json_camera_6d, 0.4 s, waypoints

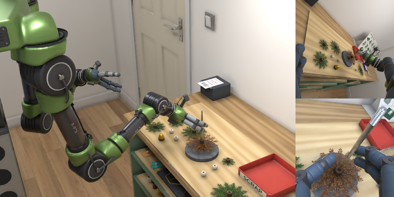R 216 111 1596, 87 46 18, 13 14 -98, 29, tips 0 -23 145, 12 23 147, -12 23 147. L -137 -77 1806, 98 21 -6, 3 -38 -92, 126, tips 0 75 145, 12 -74 147, -12 -74 147. Base. Camera 1005, -6 -88 -48
{"right": {"position": [0.216, 0.111, 1.596], "rotation": [0.474, -0.878, -0.062, 0.127, 0.138, -0.982], "gripper": 0.029, "thumb": [0.000, -0.023, 0.145], "index": [0.012, 0.023, 0.147], "middle": [-0.012, 0.023, 0.147]}, "left": {"position": [-0.137, -0.077, 1.806], "rotation": [0.218, -0.899, 0.381, 0.032, -0.383, -0.923], "gripper": 0.126, "thumb": [0.000, 0.075, 0.145], "index": [0.012, -0.074, 0.147], "middle": [-0.012, -0.074, 0.147]}, "base": [0.000, 0.000, 0.000]}

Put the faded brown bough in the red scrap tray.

{"right": {"position": [0.219, 0.162, 1.624], "rotation": [0.473, -0.879, -0.062, 0.130, 0.139, -0.982], "gripper": 0.020, "thumb": [0.000, -0.019, 0.145], "index": [0.012, 0.017, 0.147], "middle": [-0.012, 0.017, 0.147]}, "left": {"position": [-0.137, -0.077, 1.806], "rotation": [0.218, -0.899, 0.381, 0.031, -0.384, -0.923], "gripper": 0.126, "thumb": [0.000, 0.075, 0.145], "index": [0.012, -0.074, 0.147], "middle": [-0.012, -0.074, 0.147]}, "base": [0.000, 0.000, 0.000]}
